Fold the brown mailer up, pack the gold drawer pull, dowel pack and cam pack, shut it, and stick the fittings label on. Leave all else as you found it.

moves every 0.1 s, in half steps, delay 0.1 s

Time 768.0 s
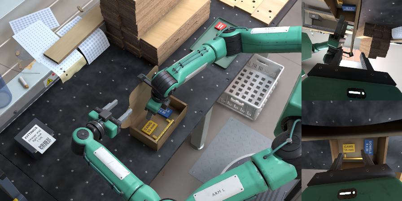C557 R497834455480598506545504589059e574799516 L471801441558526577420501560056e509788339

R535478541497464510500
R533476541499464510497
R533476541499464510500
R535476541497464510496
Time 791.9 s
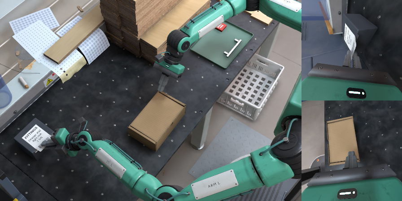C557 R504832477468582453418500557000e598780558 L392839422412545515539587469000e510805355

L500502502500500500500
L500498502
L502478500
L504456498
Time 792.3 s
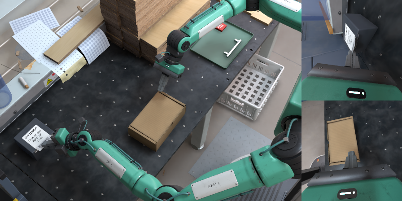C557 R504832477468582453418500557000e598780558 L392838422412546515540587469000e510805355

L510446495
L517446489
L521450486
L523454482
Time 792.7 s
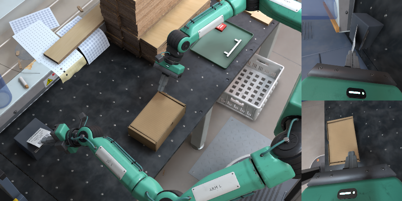C557 R504832477468582453418500557000e598780558 L395827420412545515539587469000e510801350

L528456480
L525460482
L515476491
hold
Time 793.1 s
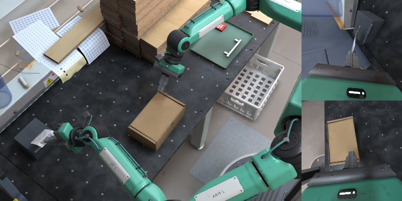C557 R504832477468582453418500557000e598780558 L400817415412545515539587469000e511798341

L500502504
hold
L506502504500500502500
L541504517502500504500e512504477
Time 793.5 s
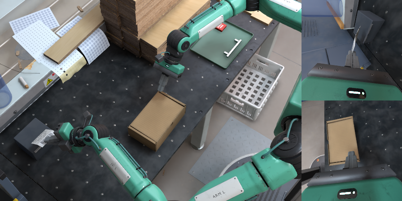C557 R504832477468582453418500557000e598780558 L401817415412545515539587469000e511797340

L580508530504498506500
L600510535505498508500
L599510539505498508500
L599512539506498506500
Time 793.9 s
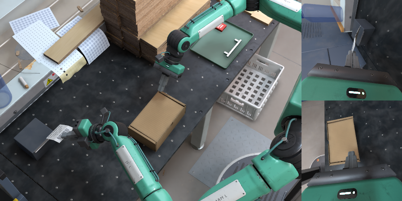C557 R504832477468582453418500557000e598780558 L418818421410540516535589472000e515800335

L600512537506500506500
L600510537505500508500
L600510537505498508500
L599510539505498508500
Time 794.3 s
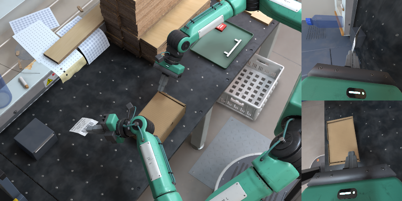C557 R504832477468582453418500557000e598780558 L440820428408535517530592476000e520807333

L599510539505498508500
L600512537505498508500e516530507
L602512538506498506500
L600510537506498506500
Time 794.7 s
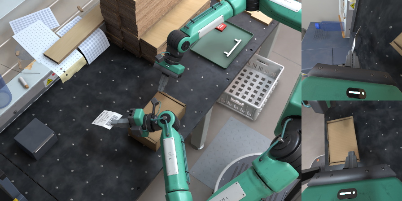C557 R504832477468582453418500557000e598780558 L462821435406528517525595481000e523814336

L599510539505500508500
L600512537505500508500
L600512537505498508500
L600510537505498508500
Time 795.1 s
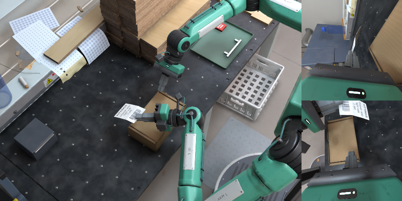C557 R504832477468582453418500557000e598780558 L481823442404523518520597485000e528824342

L600510537505498508500e527542540
L600510537505498508500e529540542
L594510535506498506500e531540542
L557508522
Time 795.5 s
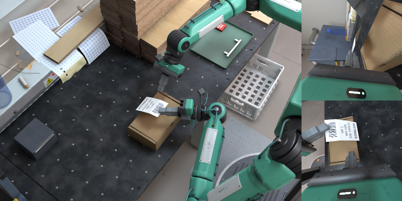C557 R504832477468582453418500557000e597780558 L505825450403516517514599490000e534834354

L517504511
hold
L498502502
R498504500 L498504502
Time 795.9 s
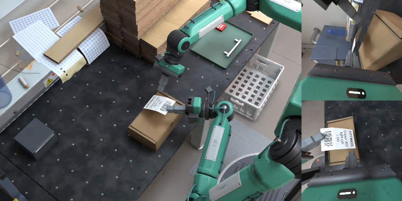C557 R504832477468582453418500557000e597780558 L510825452402515517513599491000e536838358

R486506479 L494522504500502502500
R469510458 L490540503500504502500
R460512447500502500500e448500450 L490548501
R462516449e452500450 L494548500
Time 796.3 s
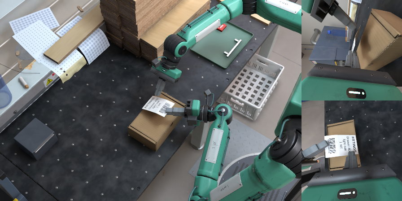C557 R499833471468582453418500557000e593781554 L509831452403514518512599491000e537838356

R473530462e461510455 L502538502500502500500
R482542477 L504528502
R491532489 L504522502
R496514500 L502520500
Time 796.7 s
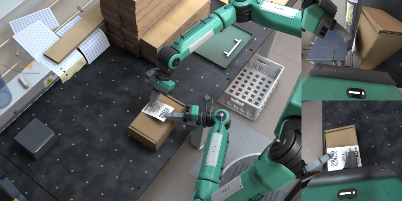C557 R494840463467582453418500558000e586784546 L509838452403514519512599491000e539839353

R500510502 L502514502
R500518504
R500522504
R500520502
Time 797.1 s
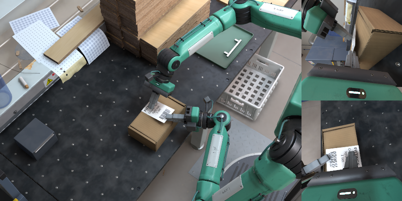C557 R494843463467582453418500558000e586785545 L509840451403514519512599491000e540840353

R500512502
hold
R500512502
hold
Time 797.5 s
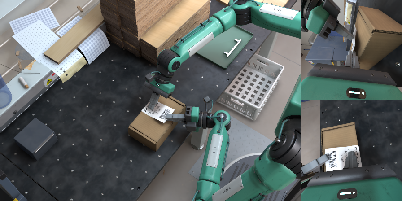C557 R494843463467582453418500558000e586786545 L509840451403514519512599491000e540839353

L500502502498500500512
L500496502
L498492502
hold
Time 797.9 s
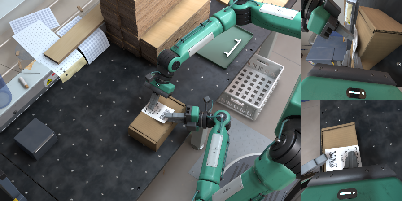C557 R494843463467582453418500558000e586787545 L509839452403514519512599490012e540839353

L504498498500500500508
L531488482
L559476464500500500520
R500508502 L554458444e530504446
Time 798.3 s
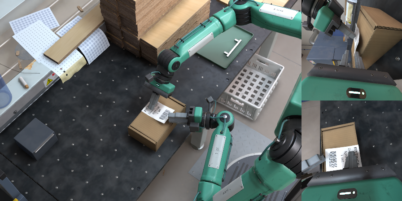C557 R494843463467582453418500558000e586787545 L514837449403514519512599491030e541840352

R500504502 L531450434e525494434
R500500502 L513466457e510488453
R502496500500500500518
R513484493
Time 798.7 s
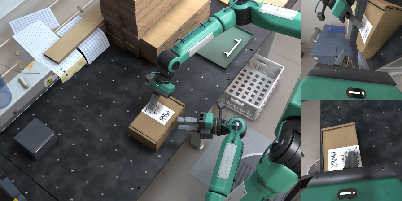C557 R494843463467582453418500558000e586786545 L520828437403514519512599491040e545840343

R529476484500500500517
R538480475 L500502502
R540492473500500498503e498486502
R536508477e498494500
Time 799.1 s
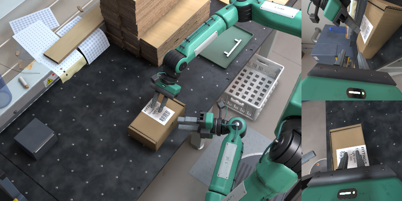C557 R500839458467582454419500558028e587784547 L520828438403514519512599491040e545840343

R527520482498500500500e498504496
R517524491
R504520498
R500520502
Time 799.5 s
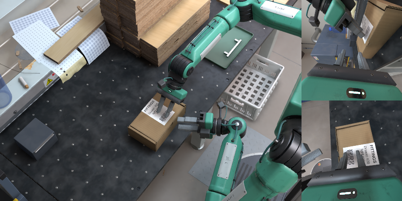C557 R505842455467582453419500558028e588784548 L520829438403514519512599491040e545839343

R500518502
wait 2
R500506504
R500502504
R500498502
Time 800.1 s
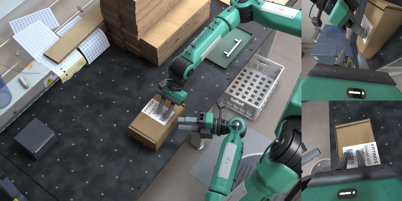C557 R505844455466582453419500558028e589786547 L520829438403514519512599491040e545839343

R502490504500500498513
R509466511
R518444521500500500513
R535446537
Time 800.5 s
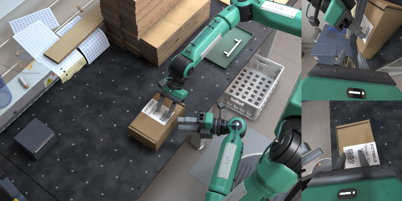C557 R506840455467582453419500558041e589784548 L520829438403514519512599491040e545839343

R548458550500500500503e535468543
R554466556e543472545
R554468556500500500503e547476544
R554470554e549476542
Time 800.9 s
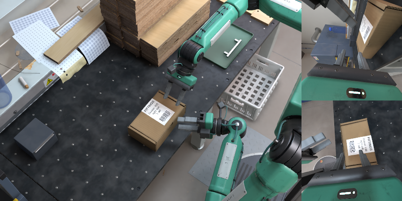C557 R516830464466582454419500558047e598777559 L520829438403514519512599491040e545839343

R548470550
R530482532
R511496513
hold
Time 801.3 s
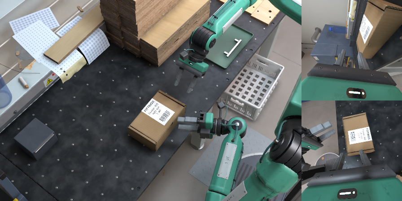C557 R526823474466582454419500559050e609774567 L520828438403514519512599491040e545840343

hold
hold
hold
hold
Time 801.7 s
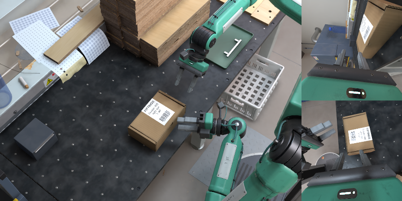C557 R526824474467582454419500558050e609774567 L520829438403514519512599491040e545840343

hold
hold
hold
hold
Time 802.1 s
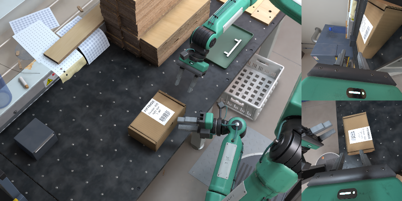C557 R526824474467582454419500558050e609774567 L520829438403514519512599491040e545840343

hold
hold
hold
hold
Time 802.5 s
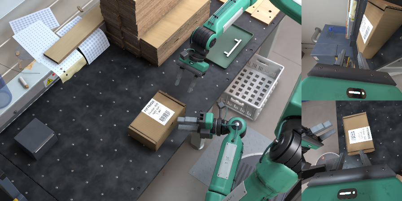C557 R526824474467582454419500558050e609774567 L520829438403514519512599491040e545840343

done
